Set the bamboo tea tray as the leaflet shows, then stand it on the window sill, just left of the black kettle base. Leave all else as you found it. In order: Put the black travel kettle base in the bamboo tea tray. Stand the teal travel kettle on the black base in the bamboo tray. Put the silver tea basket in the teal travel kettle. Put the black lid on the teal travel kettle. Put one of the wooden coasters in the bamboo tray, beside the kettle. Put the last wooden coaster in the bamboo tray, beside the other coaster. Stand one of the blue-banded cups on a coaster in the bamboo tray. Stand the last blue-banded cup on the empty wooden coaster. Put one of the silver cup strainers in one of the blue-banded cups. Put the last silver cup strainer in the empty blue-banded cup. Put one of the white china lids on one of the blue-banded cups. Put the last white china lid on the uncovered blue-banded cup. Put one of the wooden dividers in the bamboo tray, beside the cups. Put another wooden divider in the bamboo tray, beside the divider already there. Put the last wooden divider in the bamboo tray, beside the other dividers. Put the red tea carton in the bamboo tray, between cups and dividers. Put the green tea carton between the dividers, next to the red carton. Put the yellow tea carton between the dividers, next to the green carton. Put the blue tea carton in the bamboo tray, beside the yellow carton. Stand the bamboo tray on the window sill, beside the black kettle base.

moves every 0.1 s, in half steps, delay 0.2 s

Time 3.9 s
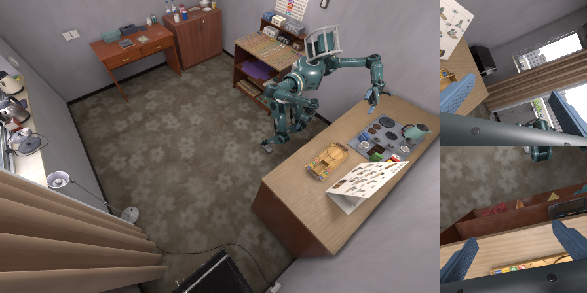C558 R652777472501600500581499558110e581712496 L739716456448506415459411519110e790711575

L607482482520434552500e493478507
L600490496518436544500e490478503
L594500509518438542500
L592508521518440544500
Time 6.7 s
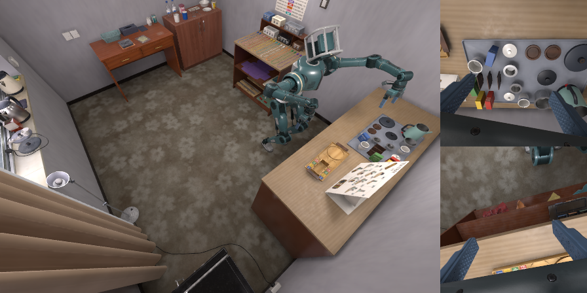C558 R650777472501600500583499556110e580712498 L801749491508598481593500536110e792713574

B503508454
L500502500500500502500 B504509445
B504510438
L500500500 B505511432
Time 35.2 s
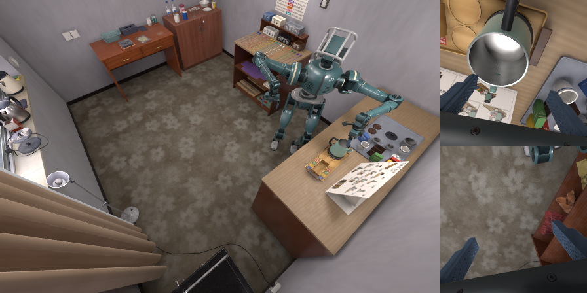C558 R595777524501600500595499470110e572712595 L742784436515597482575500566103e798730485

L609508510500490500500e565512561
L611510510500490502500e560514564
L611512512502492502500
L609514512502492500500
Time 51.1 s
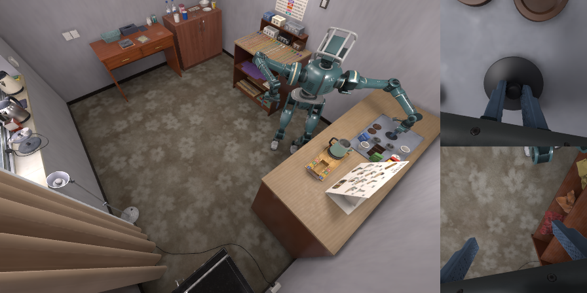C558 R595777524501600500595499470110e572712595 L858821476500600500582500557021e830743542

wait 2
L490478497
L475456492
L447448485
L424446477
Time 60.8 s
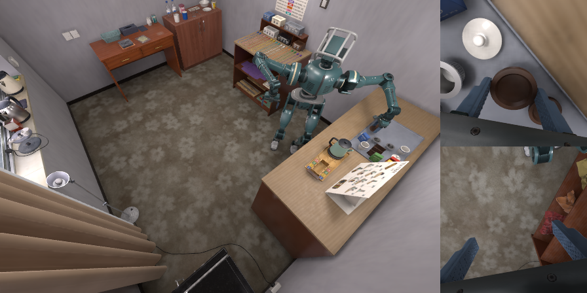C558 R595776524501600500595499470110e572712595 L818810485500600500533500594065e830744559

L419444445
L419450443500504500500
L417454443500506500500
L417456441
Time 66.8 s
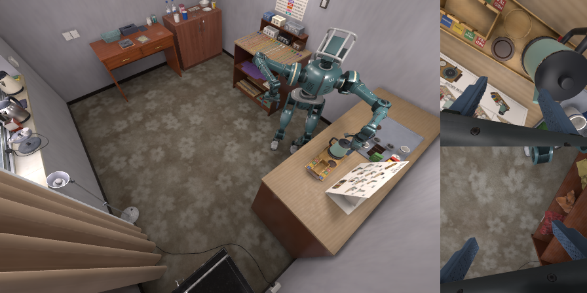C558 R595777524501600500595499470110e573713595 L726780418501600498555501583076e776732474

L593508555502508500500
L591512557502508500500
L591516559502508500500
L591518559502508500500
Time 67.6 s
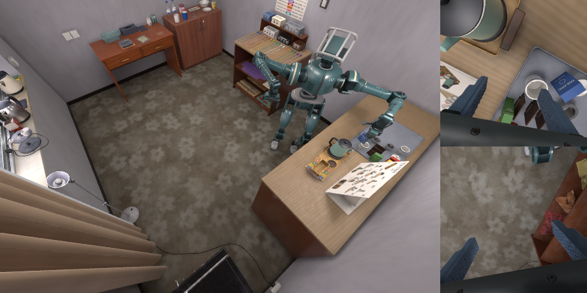C558 R595777524501600500595499470110e572712595 L766785444501600499565500576076e815736501

L584526565502508500500
L582526563502508500500
L582528563502508500500
L582530565502508500500
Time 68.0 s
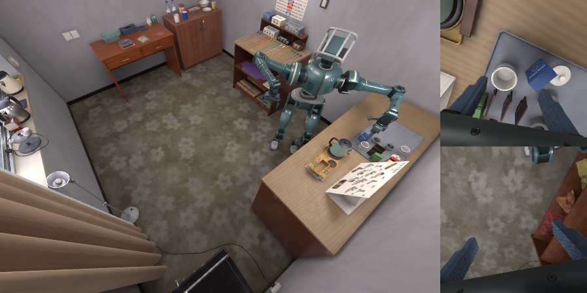C558 R595777524501600500595499470110e572712595 L785791458500600499570501572076e826740521

Re500498500 L582530565500508500500e518516598
L580530565500508500500
L580532563502508500500
L582534565502508500500
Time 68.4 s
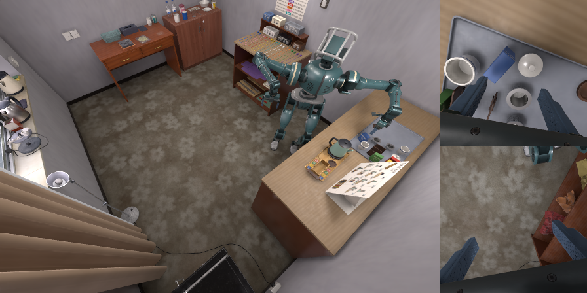C558 R595777524501600500595499470110e572712595 L803797472500600499574501567076e831743543

L582534563500506500500e494506582
L580534563500506500500e489510578
L580536561500508500500
L581538559500508500500
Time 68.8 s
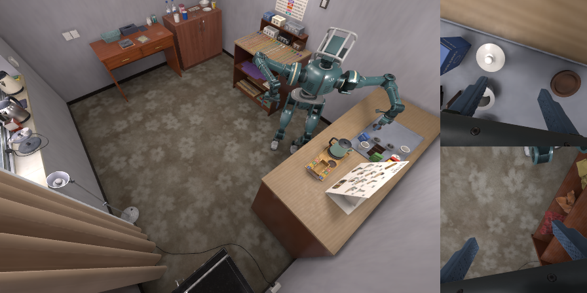C558 R595777524501600500595499470110e572712595 L820805487500600500578500563076e829744561

L575538554502506498500
L563536545500506498500e489504536
L547532534500504500500e492508525
L532526524500502500500e495508511
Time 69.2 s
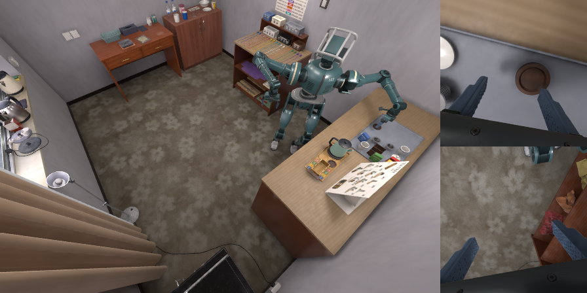C558 R595777524501600500595499470110e572712595 L837813499500600500581500559076e827744572

L516514510
L505506503
L500500500
hold
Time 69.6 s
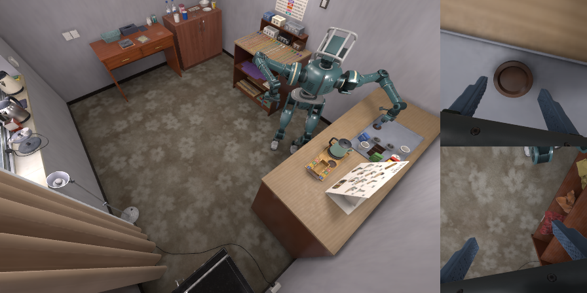C558 R595777524501600500595499470110e572712595 L841817502500600500582500558076e826745574

L500502500
L498516500502502500500
L498532498
L498534498502500500500
L500526500
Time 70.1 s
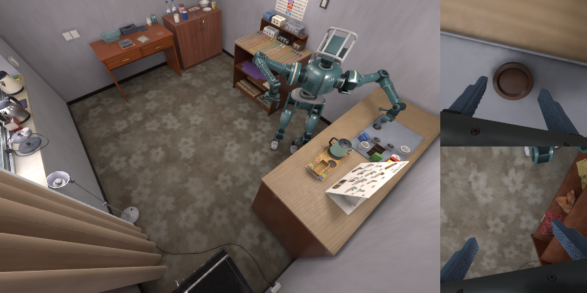C558 R595777524501600500595499470110e572712595 L841820502500600501582499557076e826745572

L500514500
hold
hold
L500500500500500500484
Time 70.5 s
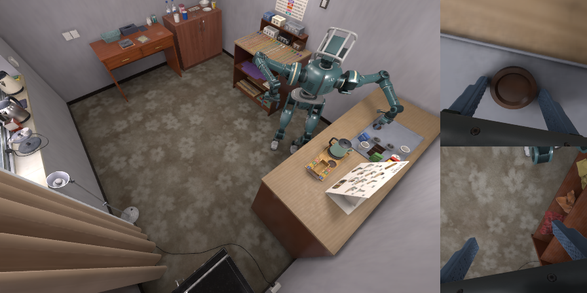C558 R595777524501600500595499470110e572712595 L841824502500600501582499557076e827746571

hold
hold
hold
hold
hold
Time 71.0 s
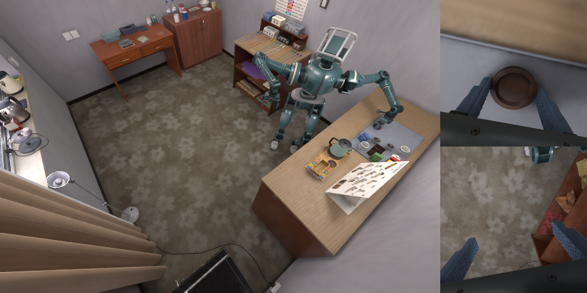C558 R595777524501600500595499470110e572712595 L841824502500600501582499557065e827746571

L489478494500502500500
L474454488e500494500
L450444475500502500500e501498496
L430442464500504500500
L421444457500506500500
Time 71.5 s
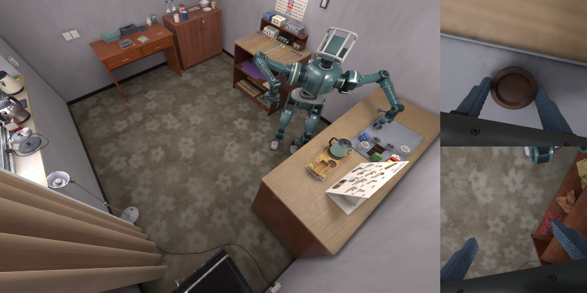C558 R595777524501600500595499470110e572712595 L837817500500600501582499557065e827745571

L417450456500506500500
L414454454500506500500
L412456454500506500500e511502436
L412456454500506500500e510502430
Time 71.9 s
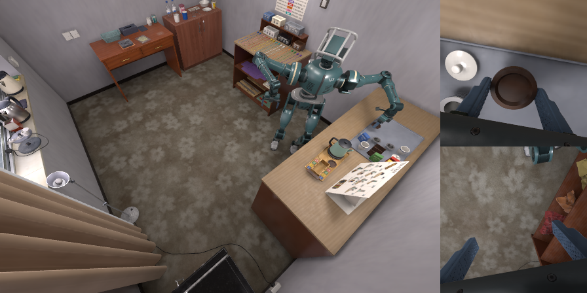C558 R595777524501600500595499470110e572712595 L819806490501600501585499553065e829743562

L412458452500506500500e507496420
L410460452500506502500e501496413
L412462450500506502500
L410464452500506500500
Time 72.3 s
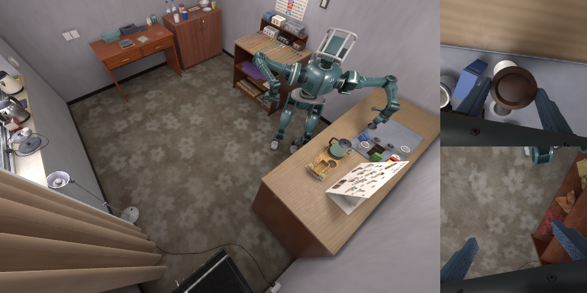C558 R595776524501600500595499470110e572712595 L800796480501600501587498550065e831743545

L410464452500506500500
L408466453500506500500
L410468450500506500500
L408468449498506500500
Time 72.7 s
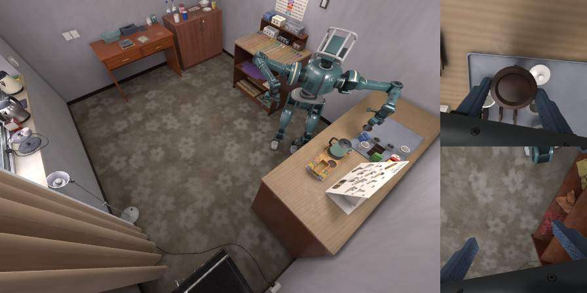C558 R595777524501600500595499470110e572712595 L780788469501600501589498546065e827739522

L408470451498506502500
L410472450498506500500
L410474450500506500500e435478416
L406476451500506500500e428474422
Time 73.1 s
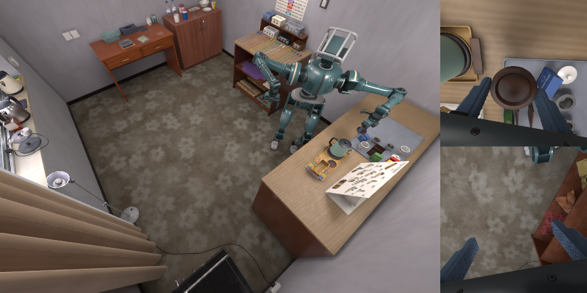C558 R595777524501600500595499470110e572712595 L759781458501600500591499542065e815736501

L406478449498506500500e425478430
L406480449498506500500e418478435
L408484451498506500500
L408488451498506500500
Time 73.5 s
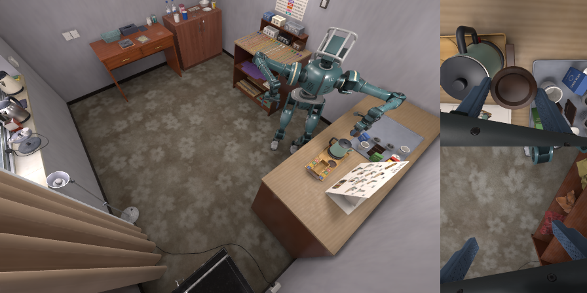C558 R595777524501600500595499470110e572712595 L739776446502600500593498537065e798730485

L404494449500508502500
L406504449500508502500
L408514449498506500500
L416536452498504500500
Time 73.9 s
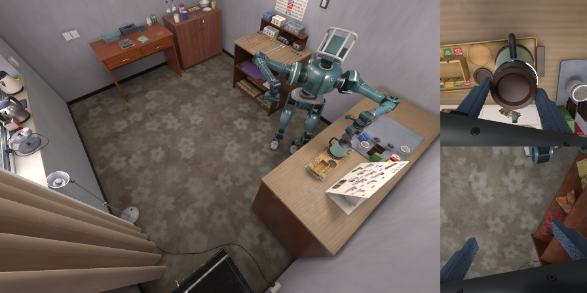C558 R595777524501600500595499470110e572712595 L718774435502600501595498533065e777729474

L429560460498504500500
L458586476
L484604488e485540496
L499610496
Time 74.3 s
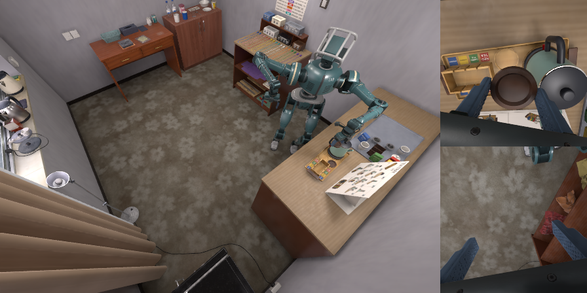C558 R595777524501600500595499470110e572712595 L701784426502600500596498529065e760734470

L502606498
L502600500
L502584500
L500564500
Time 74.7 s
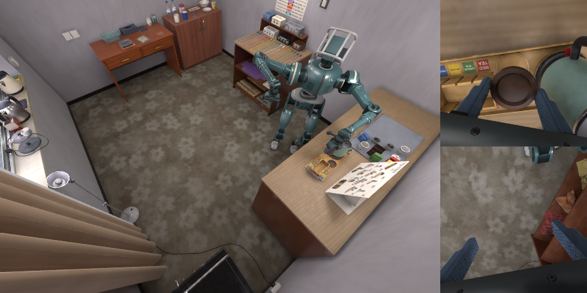C558 R595777524501600500595499470110e572712595 L700807425502600500596498529065e759744470

L500544500
L500522500
hold
hold
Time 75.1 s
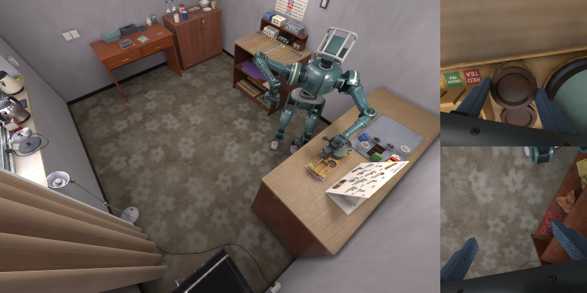C558 R595777524501600500595499470110e572712595 L700820426502600500596498529065e758750470

hold
hold
L502500500
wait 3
L498508498
L498516498
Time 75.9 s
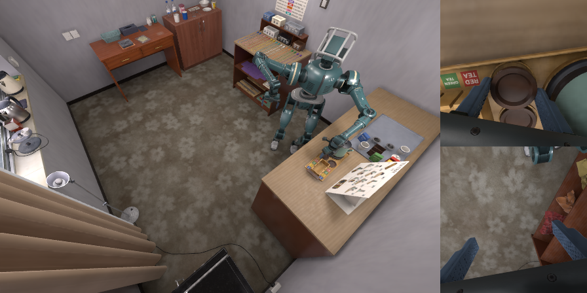C558 R595777524501600500595499470110e572712595 L700820426502600499596498529065e758750470

L498518498
L498514500
L498508500
L500502500
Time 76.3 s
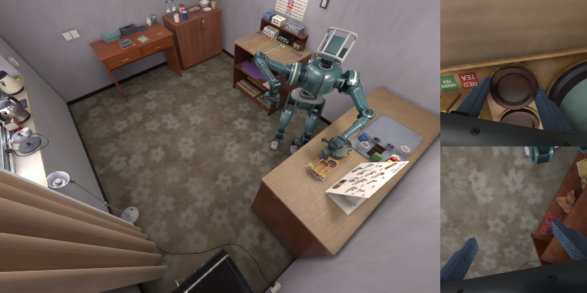C558 R595777524501600500595499470110e572712595 L700823425502600499596498529065e757752471

hold
hold
L500500500500500500510
L500500500500500500505
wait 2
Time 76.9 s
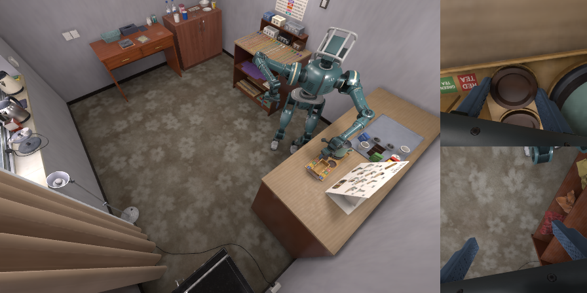C558 R595777524501600500595499470110e572712595 L700824425502600499596499529071e757752471

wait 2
L500470500e504480497
L500438500500500500503e507462495
L500416500
L502404502
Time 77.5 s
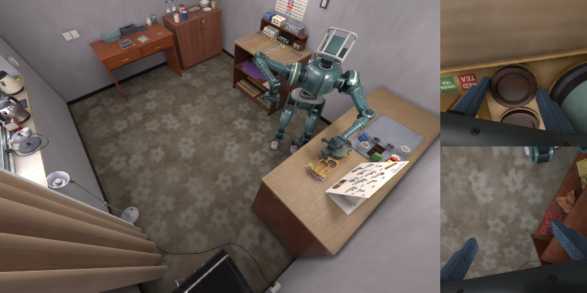C558 R595777524501600500595499470110e572712595 L700819425502600499596499529070e758748470

L502396500
L502396502
L515400506e517448504
L532406510500498500500
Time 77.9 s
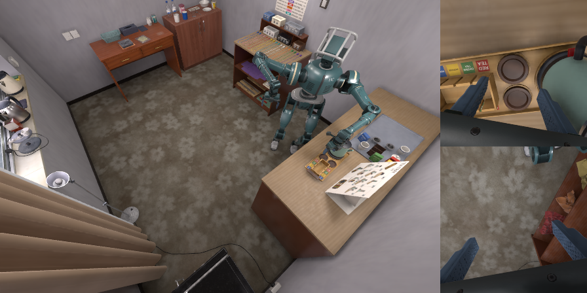C558 R595777524501600500595499470110e572712595 L700798425502600499596499529073e760738470

L555422514500494500500
L574438520502492500500
L588460522502490500500
L597478524500490500500
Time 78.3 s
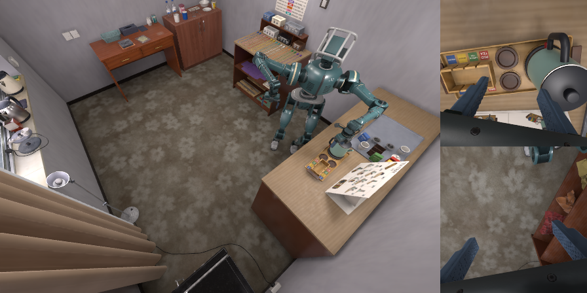C558 R595777524501600500595499470110e572712595 L709779428501600499595499532073e771730472

L601494526500488500500e590498535
L599506526502488500500
L599516526502490500500
L597522524502490500500
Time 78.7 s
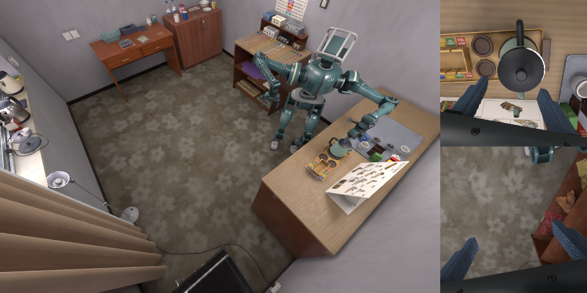C558 R595777524501600500595499470110e572712595 L730775433501600499592499540073e791730480

L597528524500490500500
L595532525500490500500
L593538525502490500500
L590542523502490500500
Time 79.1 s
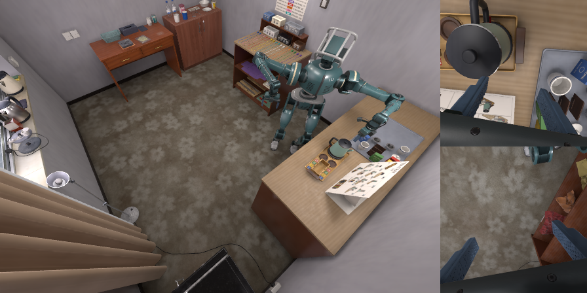C558 R595777524501600500595499470110e572712595 L751780439501600499588500547073e807734492

L588548522500490500500
L584552520500490500500
L572554520500492502500
L559554516500494500500
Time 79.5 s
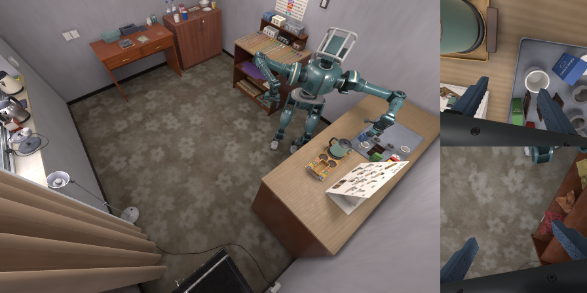C558 R595777524501600500595499470110e572712595 L771790444500600500584500553073e818738505

L538546509500496500500
L521536505500496500500
L508520503
L502506500
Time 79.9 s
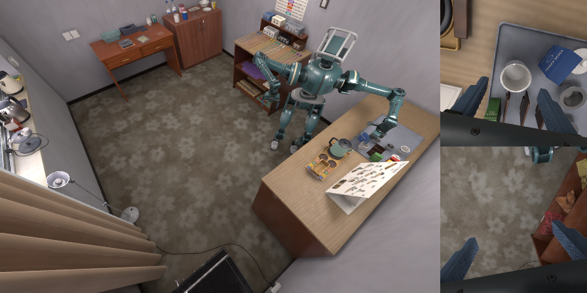C558 R595777524501600500595499470110e572712595 L782800447500600500582500557073e822740511

hold
hold
L500518498
L501538496502500498500
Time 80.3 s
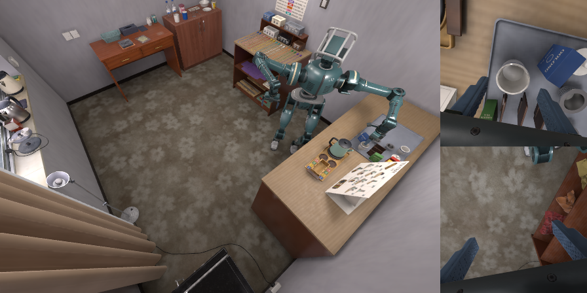C558 R595777524501600500595499470110e572712595 L783802447500600500582500558073e822740511

L501548496
L500546498
L500536500
L500524500
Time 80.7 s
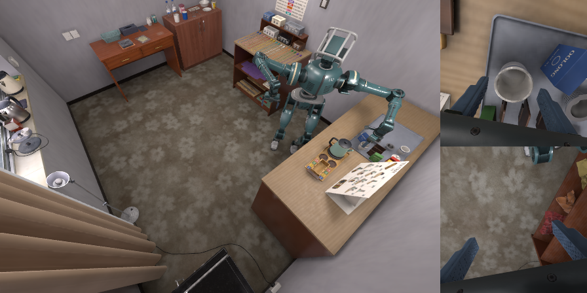C558 R595777524501600500595499470110e572712595 L783811447501600501582499557073e821742509

L500512500
hold
L500502500
L500500500500500500482
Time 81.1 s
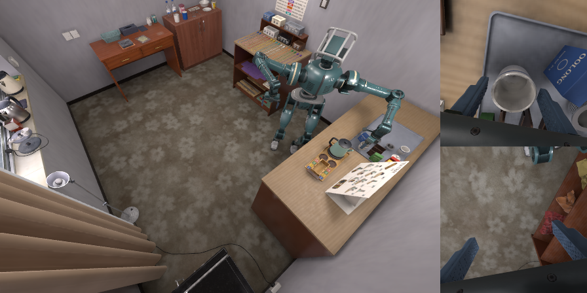C558 R595777524501600500595499470110e572712595 L783815447501600501582499557073e820742509

hold
hold
hold
hold
hold
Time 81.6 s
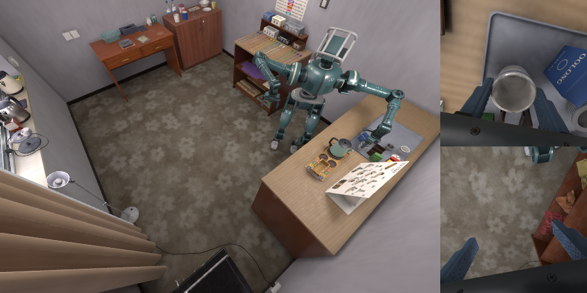C558 R595777524501600500595499470110e572712595 L783815447501600501582499557059e820742509

L491480495e499490494
L478460487
L457454466
L439462444500500500500
L431472429
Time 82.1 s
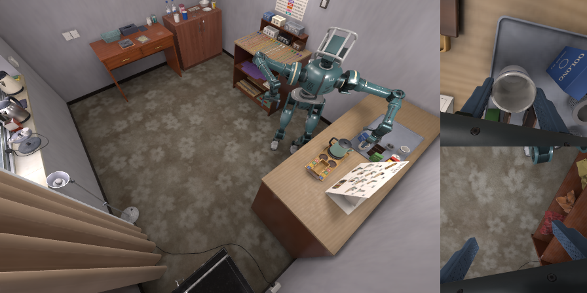C558 R595777524501600500595499470110e572712595 L778808443501600501582499557059e818741505

L434482421e437494426
L440488418498500500500e427494428
L439490416e421496433
L438494418e412500438
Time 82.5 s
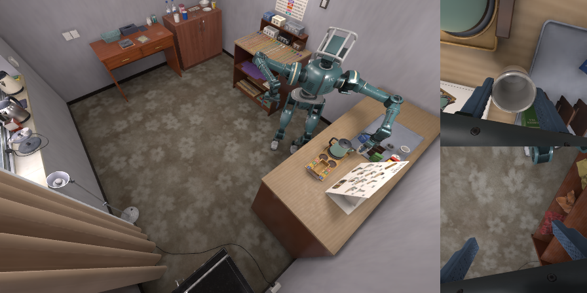C558 R595777524501600500595499470110e572712595 L764804426501600501582499557059e804740488

L434498421e405502443
L427500428
L418502439
L409506457
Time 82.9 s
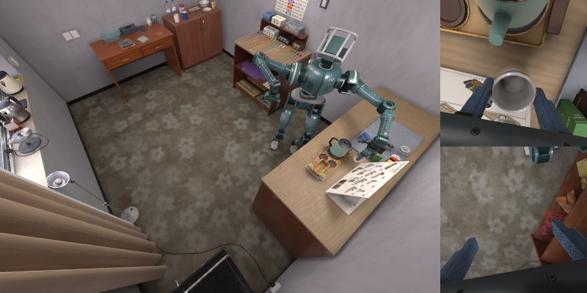C558 R595777524501600500595499470110e573712595 L749803409501600501582499557059e782740475

L404510478
L401512500
L404512518
L417512528e469502496
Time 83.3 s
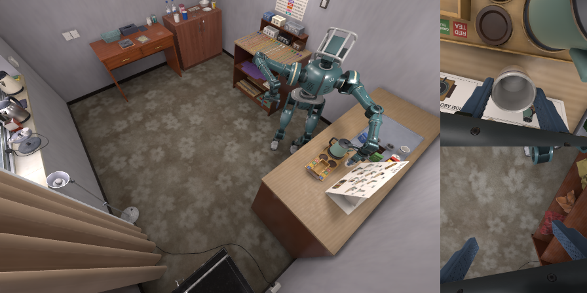C558 R595777524501600500595499470110e573712595 L728805403501600500582499557059e761743470

L432514530e480498499
L451514525
L466516519
L483510511
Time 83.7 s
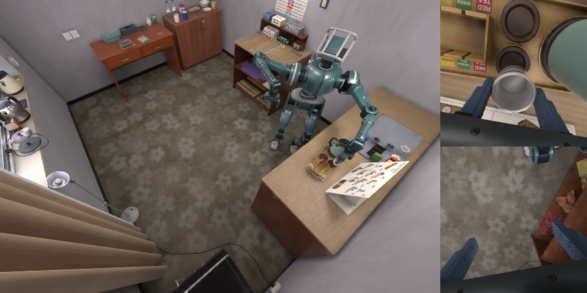C558 R595777524501600500595499470110e572712595 L713808409501600500582499557059e756743470

hold
hold
L504508499
L508518499
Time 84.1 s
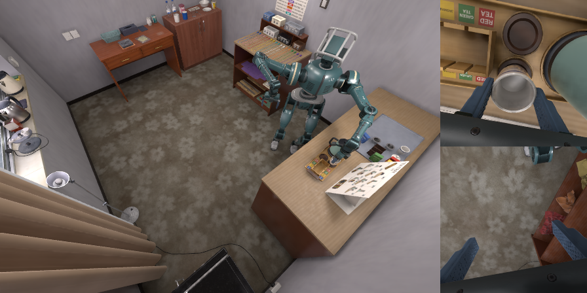C558 R595777524501600500595499470110e572712595 L711809411501600500582499557059e755744470

L506520499
L502514500
L500508500
L500502500
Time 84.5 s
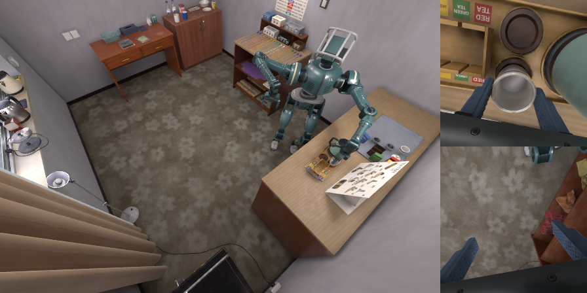C558 R595777524501600500595499470110e572712595 L712813410501600500582499557059e756746470

hold
hold
L500500500500500500510
L500500500500500500507
hold
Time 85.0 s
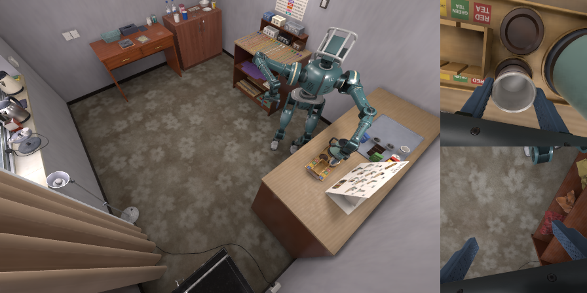C558 R595777524501600500595499470110e572712595 L712813410501600500582499557060e756746470

hold
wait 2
L500470502
L500438502500500500506
L506412499
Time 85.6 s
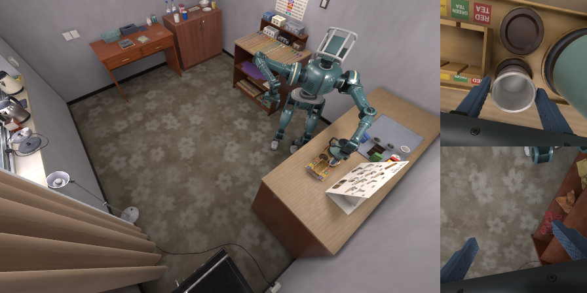C558 R595777524501600500595499470110e572712595 L712811411501600500582499557066e756745470

L514406500
L538412500498500498500e537450505
L564426499
L585444500498500498500
